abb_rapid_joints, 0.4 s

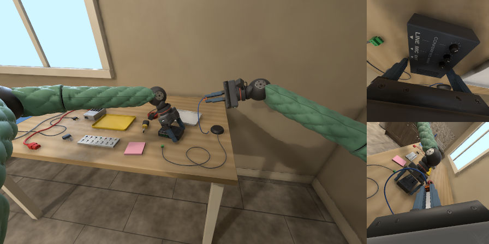R joints 77 37 -69 100 130 -43 75, 787 61 195, -4 96 -26, 56 24 79, 11. L joints 98 54 -103 108 115 -62 -52, 740 186 18, -7 -50 -87, 99 -13 0, 98. Torso joints 505. Camera 150 22 466, 82 20 -53, 23 -97 0
T_ROB_R: MoveAbsJ [76.6,37.4,-69.3,100.4,130.3,-43.3,74.8], vmax, fine, tool0;
T_ROB_R: g_MoveTo 11.1;
T_ROB_L: MoveAbsJ [97.6,54.1,-102.9,107.6,115.2,-61.8,-51.8], vmax, fine, tool0;
T_ROB_L: g_MoveTo 98.0;
Set_torso [504.9];

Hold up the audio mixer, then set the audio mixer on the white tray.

T_ROB_R: g_MoveTo 0.0;
T_ROB_L: MoveAbsJ [97.5,54.1,-102.8,107.5,115.3,-61.8,-51.8], vmax, fine, tool0;
T_ROB_L: g_MoveTo 58.0;
